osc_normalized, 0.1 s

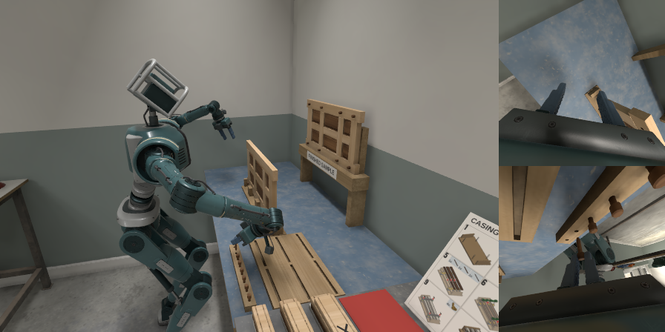R 304 -374 81, -54 54 -64, -71 -71 1, 11. L 407 402 294, 40 10 -91, 66 -72 21, 59. Base. Camera 175 -1278 692, 19 92 -33, 98 -22 -3

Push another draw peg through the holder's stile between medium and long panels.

[0.000, -0.002, 0.019, 0.000, 0.000, 0.000, 0.99, 0.000, 0.000, 0.000, 0.000, 0.000, 0.000, -0.07, 0.000, 0.000, 0.000]
